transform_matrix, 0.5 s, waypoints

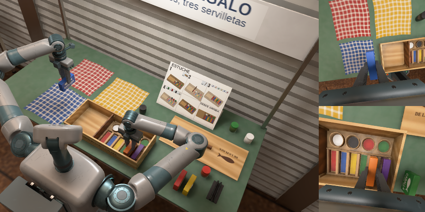R 442 -37 73, 0 0 -100, -1 -100 0, 27. L 520 450 267, 0 0 -100, 0 -100 0, 27. Base. Camera -221 -472 1390, 59 26 -77, 49 -87 8
right matrix: 1.000 -0.007 0.000 0.442 -0.007 -1.000 0.001 -0.037 0.000 -0.001 -1.000 0.073; gripper: 0.027
left matrix: 1.000 0.004 0.001 0.520 0.004 -1.000 -0.004 0.450 0.001 0.004 -1.000 0.267; gripper: 0.027
base: 0.000 0.000 0.000

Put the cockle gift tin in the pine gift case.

right matrix: 1.000 -0.008 0.003 0.442 -0.008 -1.000 -0.001 -0.037 0.003 0.001 -1.000 0.057; gripper: 0.020
left matrix: 1.000 0.004 0.002 0.521 0.004 -1.000 -0.002 0.450 0.002 0.003 -1.000 0.266; gripper: 0.021
